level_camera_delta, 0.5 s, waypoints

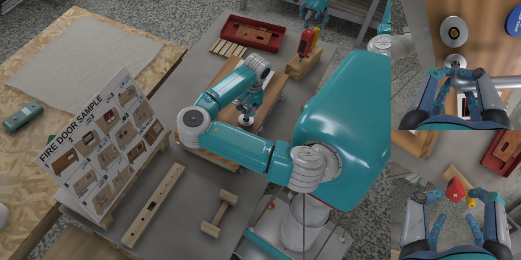R 449 950 1235, 0 100 1, 66 -1 75, 62, tips 0 -38 123, 37 0 123, 0 38 123, -38 0 123. L 178 1047 863, -3 100 2, -97 -2 -24, 14, tips 0 13 123, 12 0 122, 0 -14 122, -15 0 123. Base. Camera 1229, -1 80 60, 100 1 0

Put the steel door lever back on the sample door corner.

R500500500500500500501i499500500m500500500r500500500 L500507500500500500486t500469476i461500461m499540462r541500460 B500500500
